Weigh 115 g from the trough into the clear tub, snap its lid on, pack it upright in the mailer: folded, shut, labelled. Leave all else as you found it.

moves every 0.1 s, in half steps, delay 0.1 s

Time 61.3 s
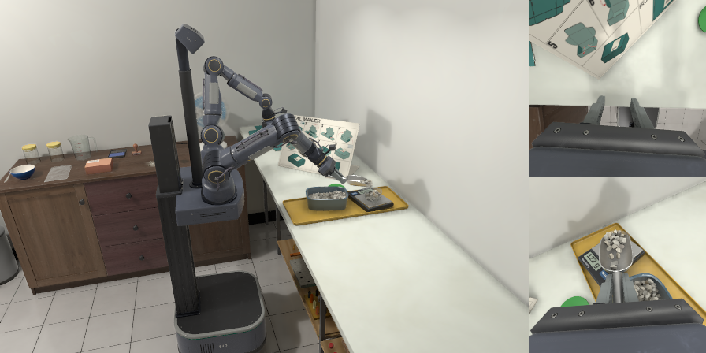C525 R578707669572566479472500404016e509623622 L501691765517598503514500401046e428587762

R498490500506500515500
hold
hold
hold
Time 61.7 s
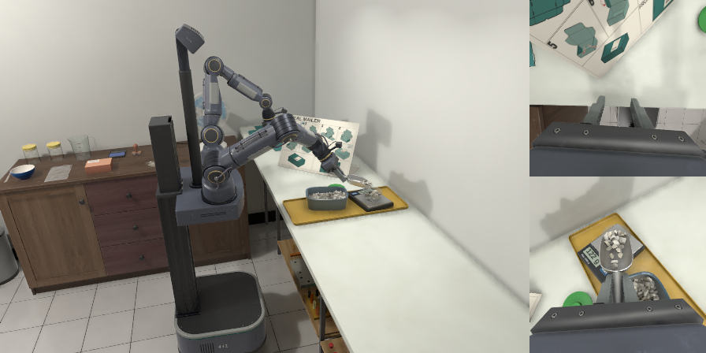C525 R579705669561577482472500404016e508623619 L501691765517598503514500401046e428587762

hold
hold
hold
R507478497504500517500e502506488
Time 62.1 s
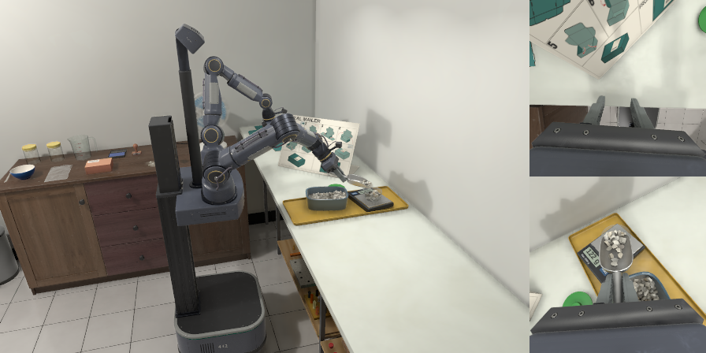C525 R579705669561577482472500404016e508622619 L501691765517598503514500401046e428587762

R511466496508500527500
R501496496500502498500
R488536502489500464500
R485534508489498464500
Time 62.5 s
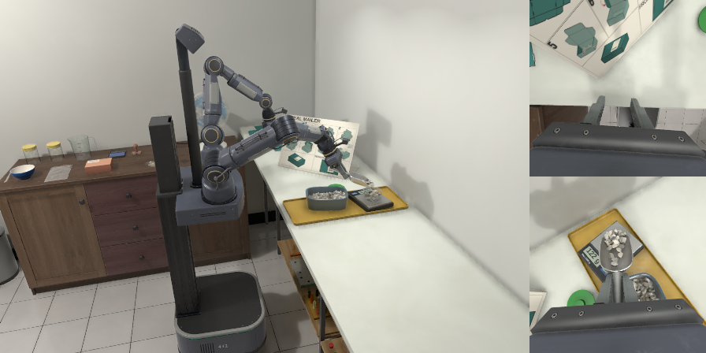C525 R580702668555582483471500404016e508623618 L501691765517598503514500401046e428587762

R491512505
hold
hold
hold
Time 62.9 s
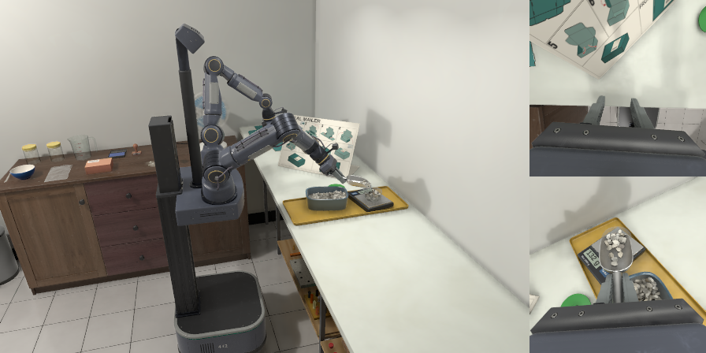C525 R578707669567572480472500404016e509623622 L501691765517598503514500401046e428587762

hold
hold
hold
hold
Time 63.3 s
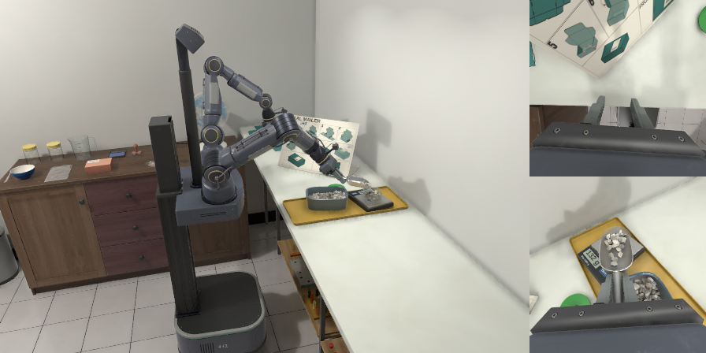C525 R578707669567572480472500404016e509623622 L501691765517598503514500401046e428587762

R498500500498500488500
R496502499493500477500
R494504501492500473500
R490500501492500475500
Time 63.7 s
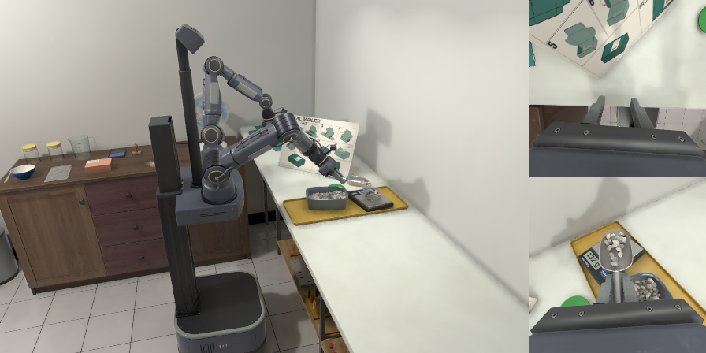C525 R578708669572566479472500404016e509623623 L501691765517598503514500401046e428587762

R460498496496494485500
R425498491499490496500
R409496489500488500500
R406496490500488502500
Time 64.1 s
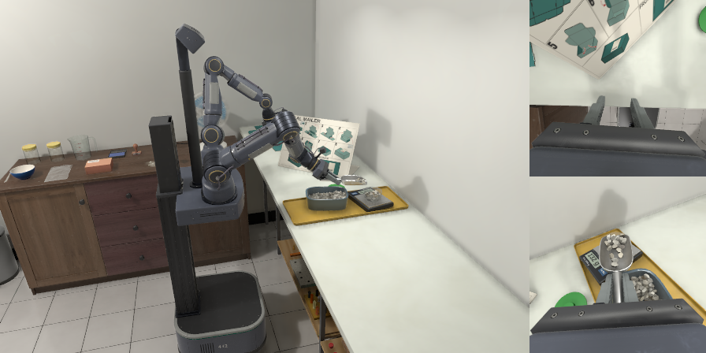C525 R570708668580556479475500403016e508621624 L501691765517599503514500401046e428587762

R409496489501488504500e479478477
R407498488501488504500
R407498486500490502500
R404496490500488502500
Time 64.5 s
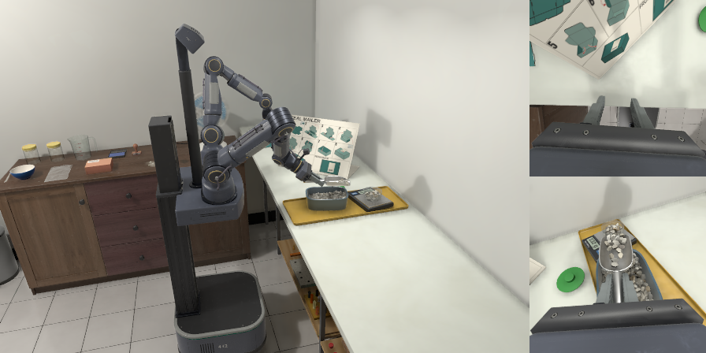C525 R551707666580558487484500401016e504616620 L501691765517599503514500401046e428587762

R408496491500488502500
R415498489501490506500
R449496492502494516500
R482492495500498528500
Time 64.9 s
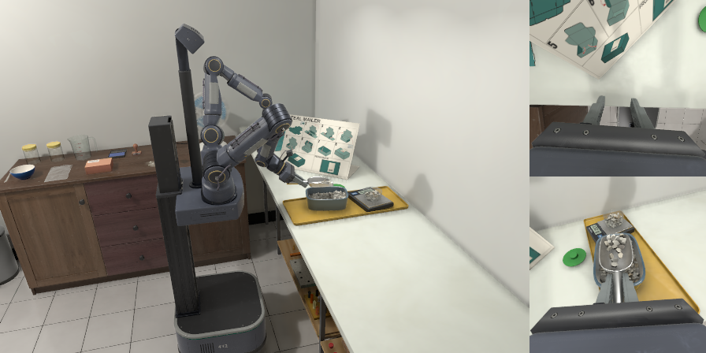C525 R534707664580559493492500400016e500612619 L501691765517599503514500401046e428587762

R502488498501500533500
R504486499503500533500
R506486499503500533500
R508486499503500533500
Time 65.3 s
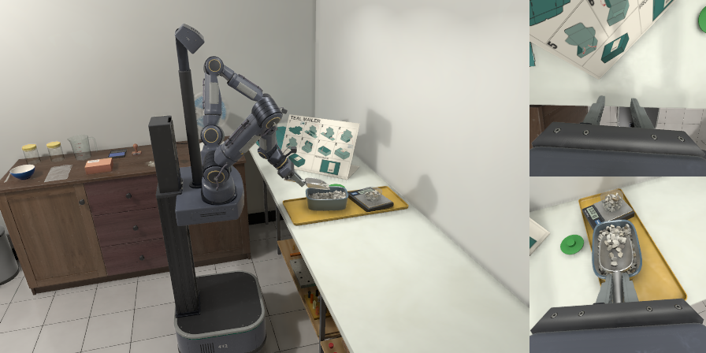C525 R530705663564576495494499400016e490604612 L501691765517599503514500401046e428587762

R510484499501500535500
R510484499501500533500
R514482498503500533500
R514482498503500535500
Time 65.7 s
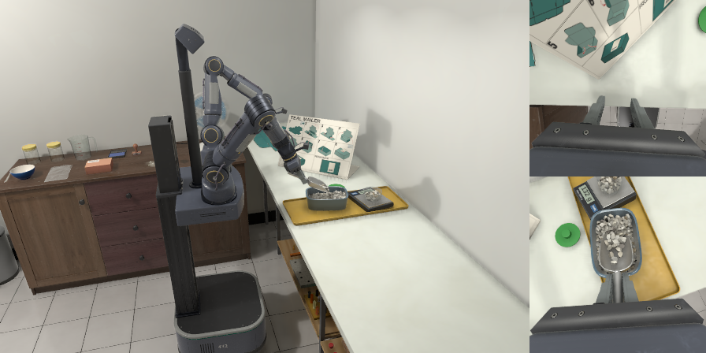C525 R532702663544590497493499400016e485602608 L501691765517598503514500401046e428587762

R516482498503498537500
R516484498501498535500
R516482498501500533500
R514484498502500531500
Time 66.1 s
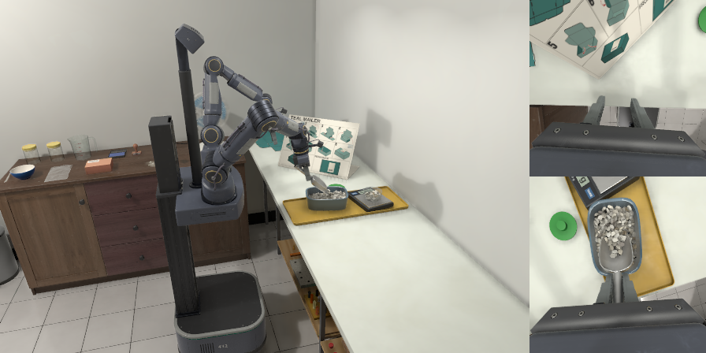C525 R536699663522598499494500400016e489606604 L501691765517598503514500401046e428587762

R508488499501500520500
hold
hold
hold
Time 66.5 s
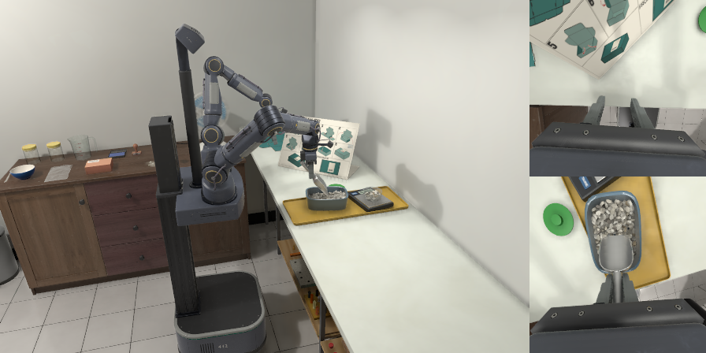C525 R539697663503600500494500400016e493610605 L501691765517598503514500401046e428587762

hold
hold
hold
hold
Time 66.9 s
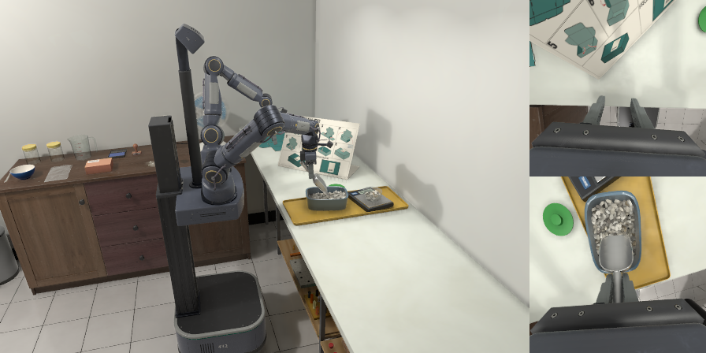C525 R539697663504600499494500400016e493610605 L501691765517598503514500401046e428587762

R494492499501500496500
R476462500500500484500e463470491
R467438507500500472500
R506458529499496467500
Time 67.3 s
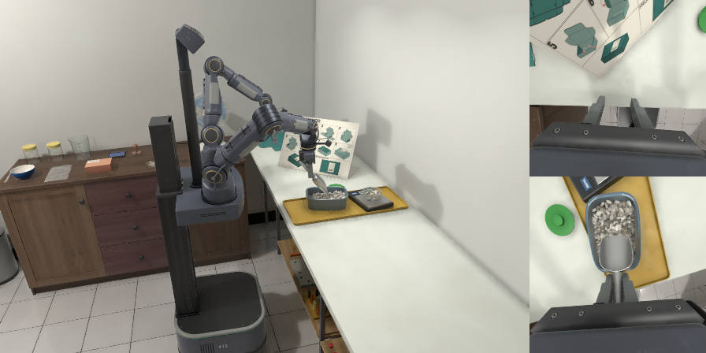C525 R538696663506600499494500400016e490607604 L501691765517599503514500401046e428587762

R561498553500494472500
R593524566502492474500
R597526567502492472500e563540550
R593522566502492472500e559542551
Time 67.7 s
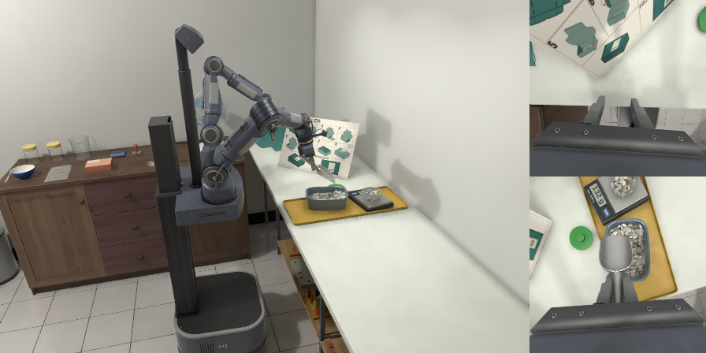C525 R546691672529596500498501400016e492606610 L502691765517599503514500401046e428587762

R593520566502492472500e554542556
R595520567502492472500e550542562
R593522566502494472500e546544561
R593522566502492472500e543548565
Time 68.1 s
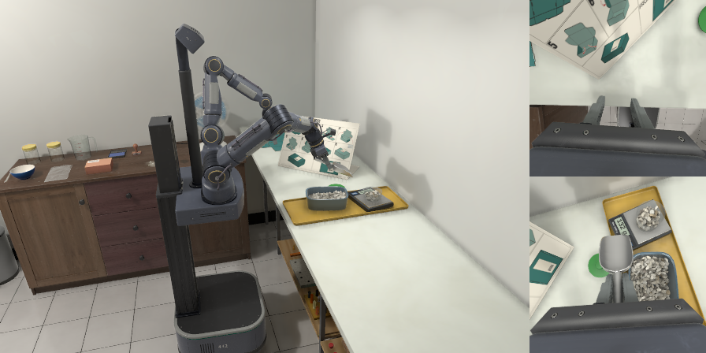C525 R566696687547588503504502400016e503615621 L501691765517598503514500401046e428587762

R594526564500492472500e539554566
R590534562502492472500e535558566
R580542558502494474500e531564563
R573554551502494476500
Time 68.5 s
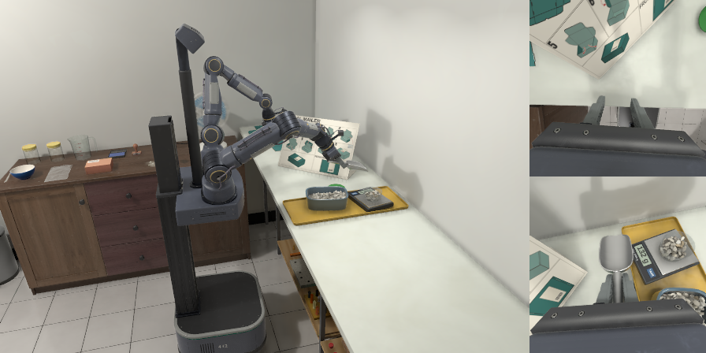C525 R583701699561579506508501400016e511626635 L501691765517598503514500401046e428587762

R568566546501494480500
R563576542501494482500
R557580539501496482500
R541568524
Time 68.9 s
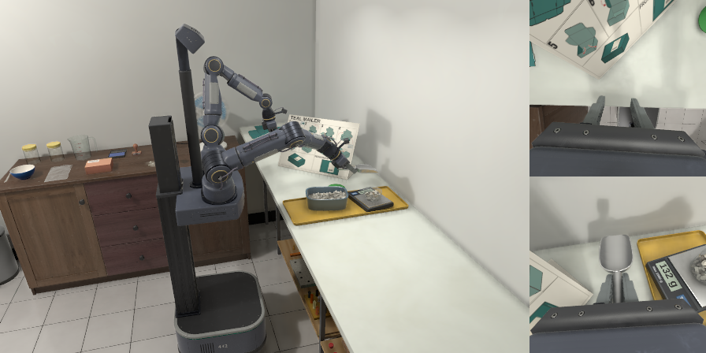C525 R600716711572568510513500401016e517641648 L501691765517598503514500401046e428587762

R525550508501498494500
R516540498
R512538498500500500526
R508522499
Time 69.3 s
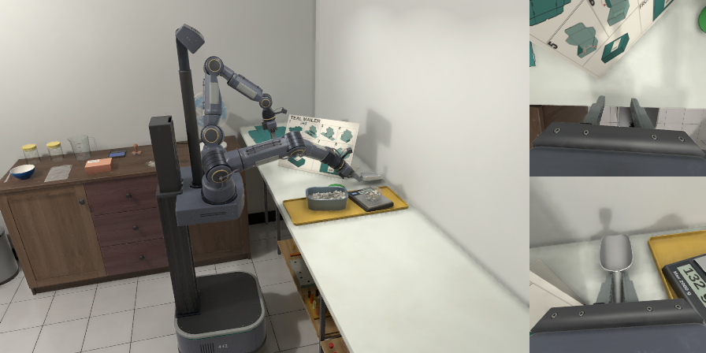C525 R607728715576564511515500401016e518654655 L501691765517598503514500401046e428587762

hold
R498498498
hold
hold
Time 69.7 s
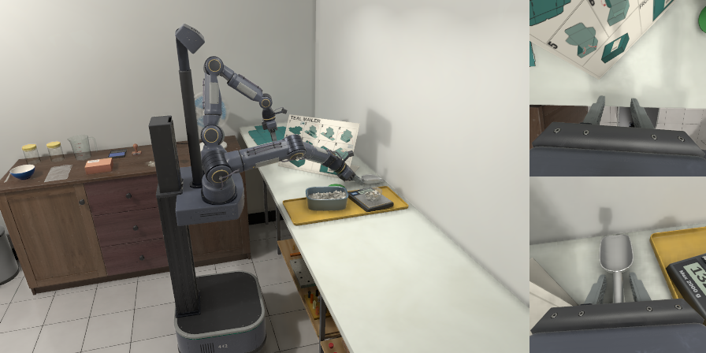C525 R609731715576564511515500401042e518657656 L501691765517598503514500401046e428587762

hold
hold
hold
hold
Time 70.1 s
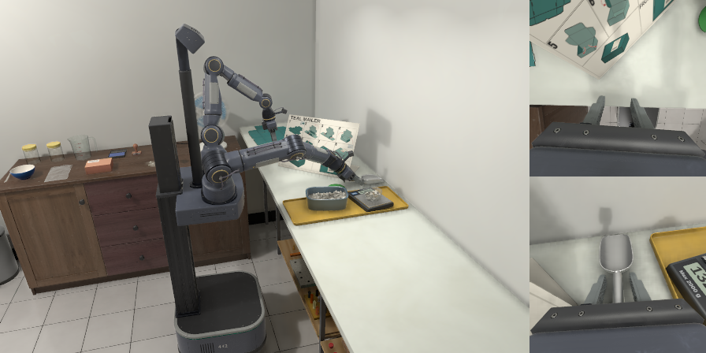C525 R609731715576564511515500401042e518657656 L501691765517598503514500401046e428587762

R496494499
R486474498
R477452495
R473440494e497450477
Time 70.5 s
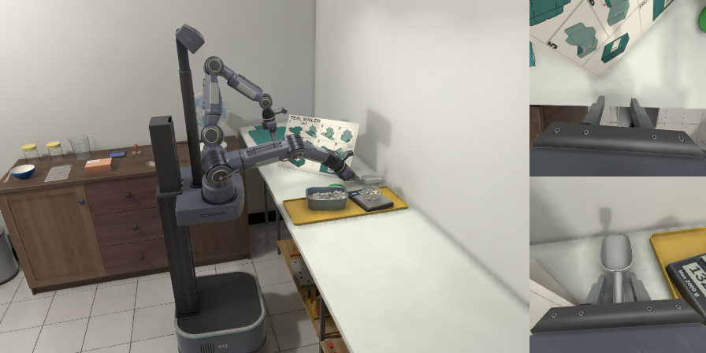C525 R608729715576564511515500401042e518655655 L501691765517599503514500401046e428587762

R471440494e496452475
R473440494
R475442490500500500488
R484440471499498506500
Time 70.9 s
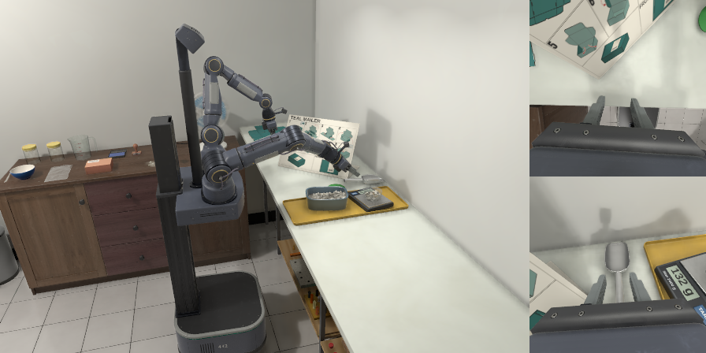C525 R602717714576564511515499401042e517643650 L501691765517599503514500401046e428587762

R496440447498496512500
R504448430498496516500
R505464422497496518500
R507478410495494521500e499494423
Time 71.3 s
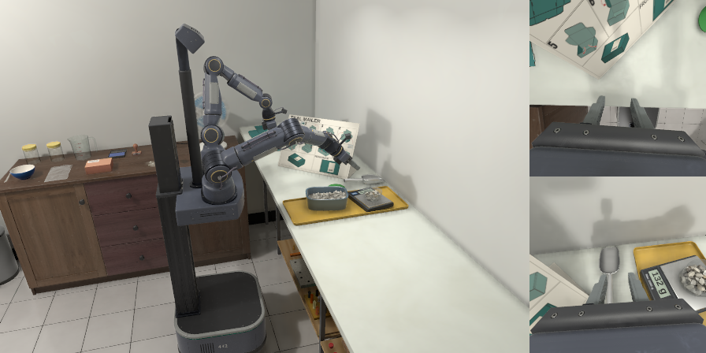C525 R601705705571569512517500401030e515634641 L501691765517598502514500401046e428587762

R507490398495492523500e502506419
R508498388494492525500e499514421
R507504386494492525500e498520429
R505510398495492523500e500526443
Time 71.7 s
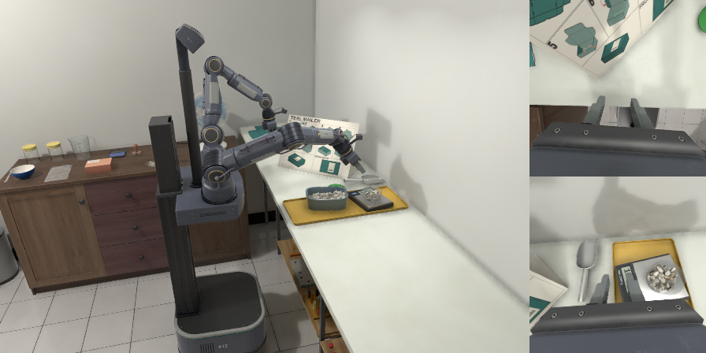C525 R602703687560579512521499402030e514633624 L501691765517598503514500401046e428587762

R506516406495492521500
R504526416495494519500
R503532428495494518500
R500522456
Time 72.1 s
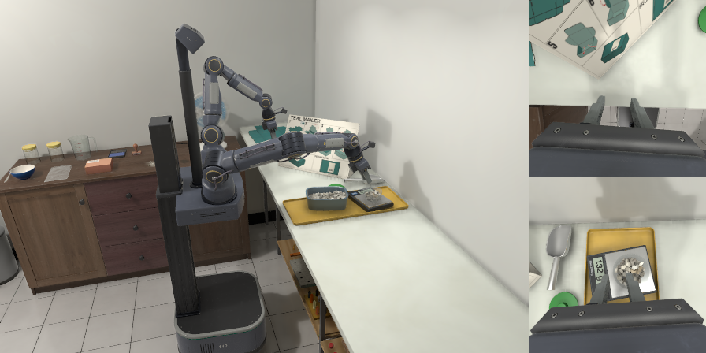C525 R604705666545589512527500404030e514639614 L501691765517598503514500401046e428587762

hold
R496500499500500500500
hold
R502500500500500498500
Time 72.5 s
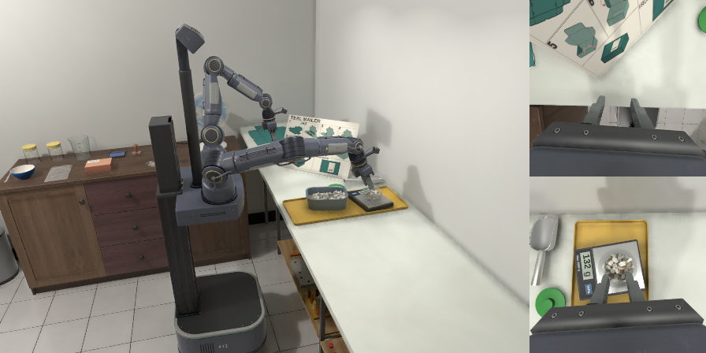C525 R604709658539591512529500404030e515641612 L501691765517598503514500401046e428587762

R516510504502500488500
R529522510505500479500
R531528511508500475500
R525528508507500479500
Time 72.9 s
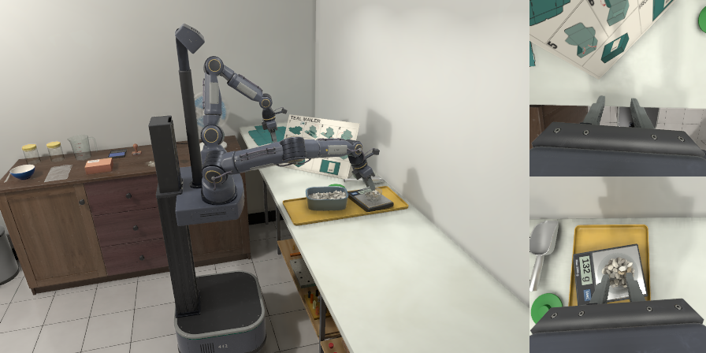C525 R607712659546588513529500404030e515643612 L501691765517598503514500401046e428587762

R514530504504500486500
R506534503503500494477e506526499
R502534500e506526501
R498532500e506522503
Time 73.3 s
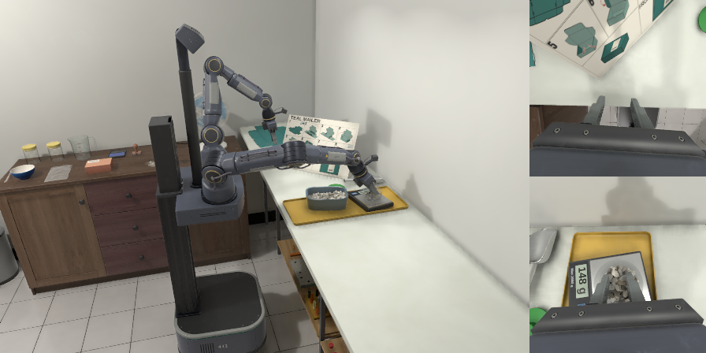C525 R611719661555582516529500404030e516646611 L501691765517598503514500401046e428587762

R496524499e504516503
Re504510503
hold
R498506498
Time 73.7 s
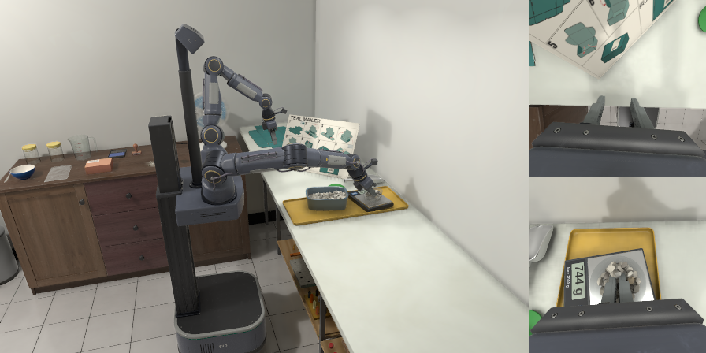C525 R611723661555582517529500404005e517649611 L501691765517598503514500401046e428587762

hold
R496502497
R498488498
R498472498
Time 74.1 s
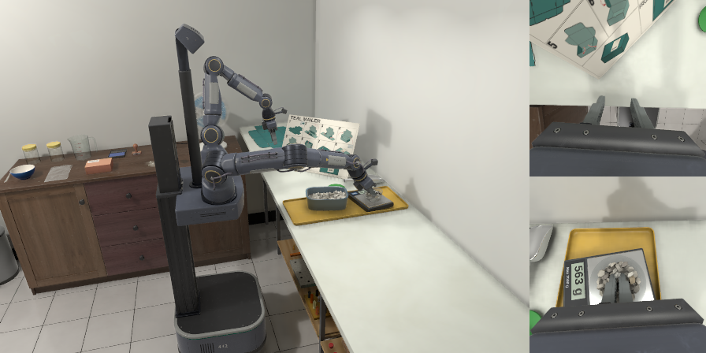C525 R611723661555582517529500404004e517649611 L501691765517598503514500401046e428587762

R498460500
R494456499
R484462498497500508500
R477466493494500515500
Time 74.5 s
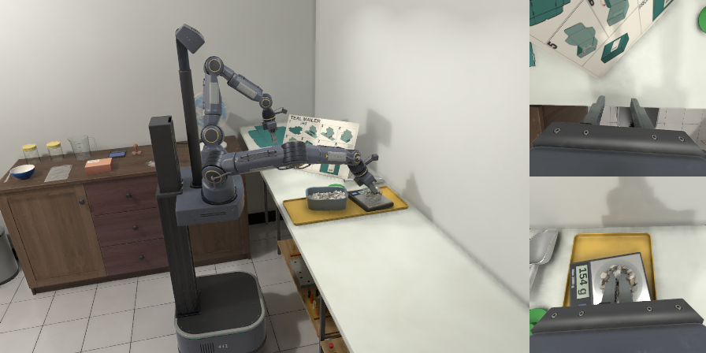C525 R612717660555582517529500404004e516645611 L501691765517599503514500401046e428587762

R467470491493500523500
R463474489492500525500
R473484492495500518500
hold
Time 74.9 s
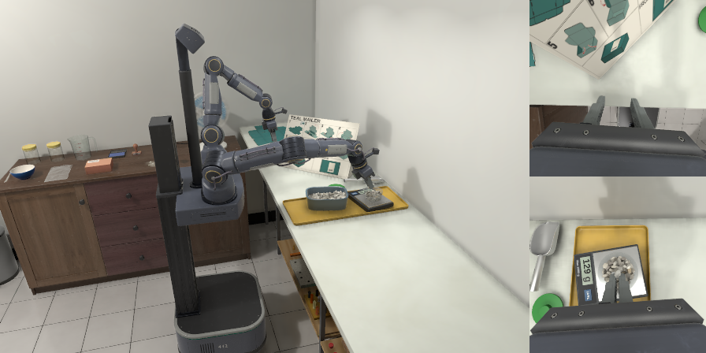C525 R605710659542590513529500404004e515641612 L501691765517598503514500401046e428587762

R496498499500500502500
hold
hold
hold
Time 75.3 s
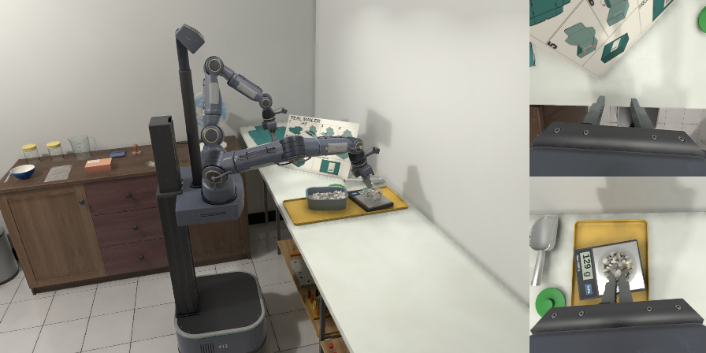C525 R604709658539591512529500404004e515641612 L501691765517598503514500401046e428587762

hold
hold
hold
hold
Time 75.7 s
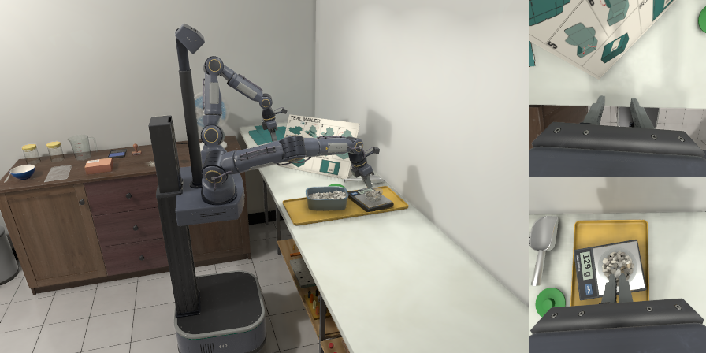C525 R604709658539591512529500404004e515641612 L501691765517598503514500401046e428587762

hold
hold
hold
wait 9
R473496502500500502500e492490487
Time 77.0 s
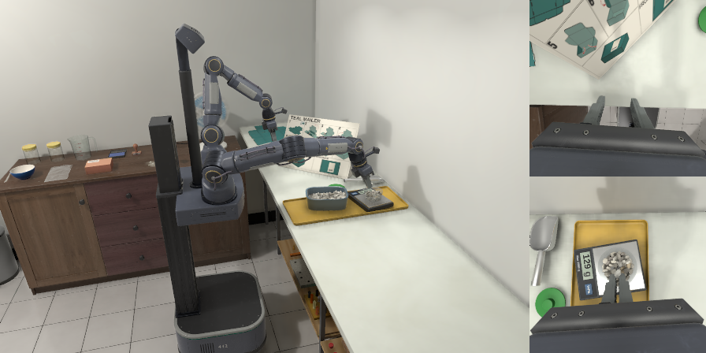C525 R604710658539591512529500404004e515641612 L501691765517598503514500401046e428587762

R447492504e482474471
R435492505500500502500
R431494504
R421498505497500504500
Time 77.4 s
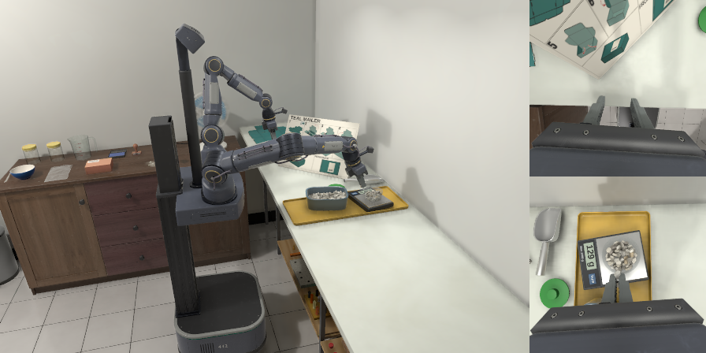C525 R597709659538592512529500404004e512636607 L501691765517598503514500401046e428587762

R408498507
R404498508499500504500e467458477
R404500506499500506500
R414502506
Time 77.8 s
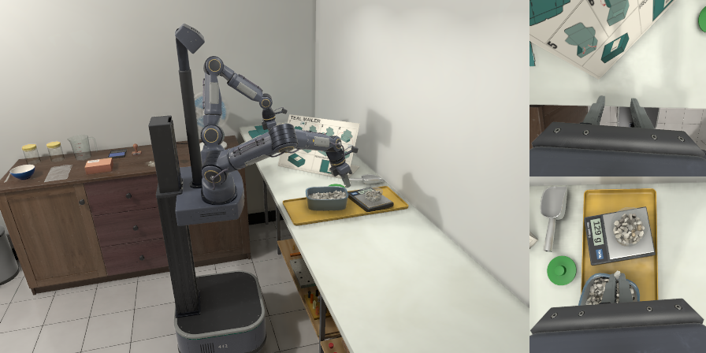C525 R578708660536593510528500404004e504626603 L501691765517599503514500401046e428587762

R428504506499500504500
R434506507499500504500
R443510506
R461522502
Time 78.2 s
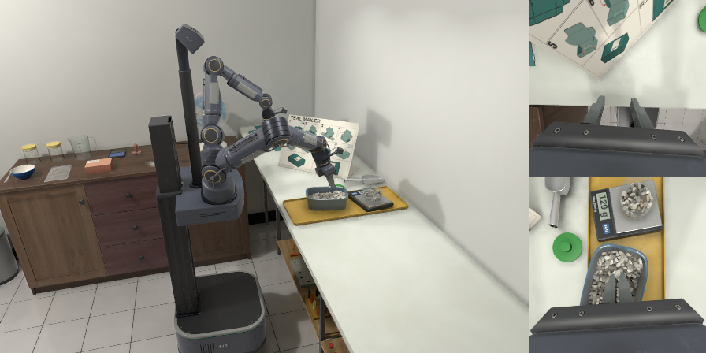C525 R563709661534594510528500404004e499619601 L501691765517599503514500401046e428587762

R484536500e512518498
R498542500
R500540500500500502522
R498522500
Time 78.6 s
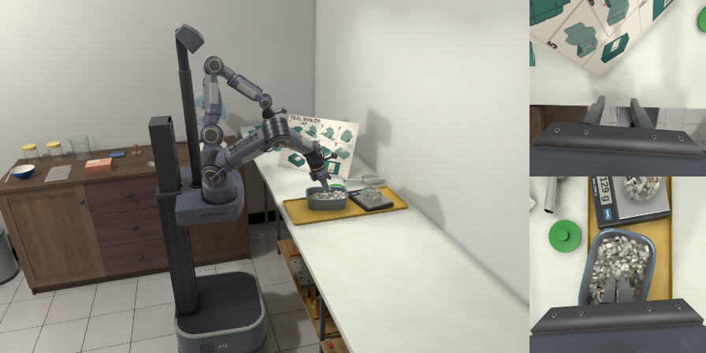C525 R557716662533594510528500404004e500620601 L501691765517598503514500401046e428587762

hold
hold
R498498500
hold
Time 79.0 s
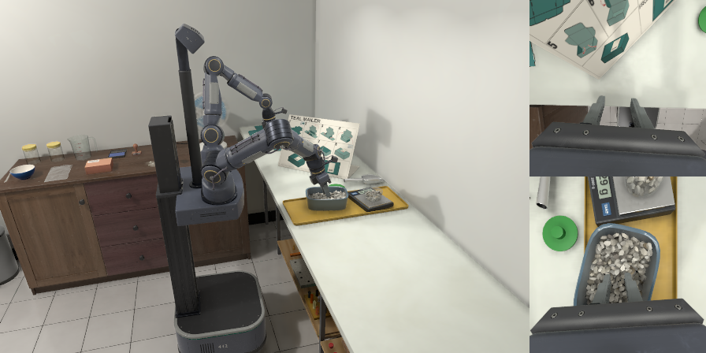C525 R557719662532594509528500404026e501622601 L501691765517598503514500401046e428587762

hold
hold
R498492500
R498462500
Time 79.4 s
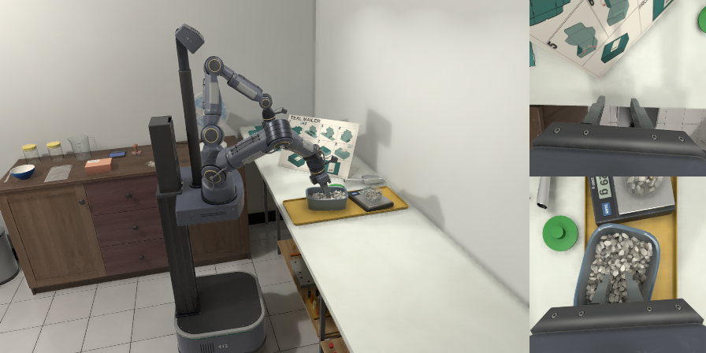C525 R557719662532594509528500404026e501622601 L501691765517598503514500401046e428587762

R504436499500500498540
R525444498500500498540
R549472495501500496540
R570490492503500496540
